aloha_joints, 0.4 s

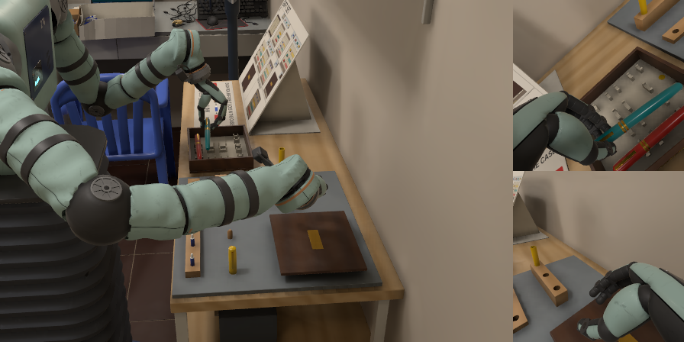R joints 48 51 -46 77 122 -54 12, 551 -166 87, -27 59 -76, 91 42 1, 30, tips 13 18 104, 20 61 106, 6 60 106. L joints 14 23 -2 123 74 -134 73, 397 246 62, -25 -11 -96, -97 -3 26, 7, tips 12 -26 105, 20 -46 105, 6 -46 105. Torso joints 285. Base. Camera 391 -1082 661, 8 87 -48, 100 -9 0
[0.237, 0.393, -0.031, 2.155, 1.296, -2.332, 1.282, 0.09, 0.012, -0.026, 0.105, 0.020, -0.046, 0.105, 0.006, -0.046, 0.105, 0.846, 0.892, -0.806, 1.340, 2.133, -0.948, 0.217, 0.37, 0.013, 0.018, 0.104, 0.020, 0.061, 0.106, 0.006, 0.060, 0.106, 0.285, 0.000, 0.000, 0.000]

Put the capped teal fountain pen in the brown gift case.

[0.223, 0.385, -0.038, 2.143, 1.253, -2.291, 1.244, 0.00, 0.015, -0.043, 0.100, 0.018, -0.038, 0.102, 0.004, -0.039, 0.101, 0.844, 0.891, -0.806, 1.338, 2.134, -0.947, 0.215, 0.38, 0.012, 0.018, 0.104, 0.020, 0.060, 0.105, 0.006, 0.061, 0.106, 0.286, 0.000, 0.000, 0.000]
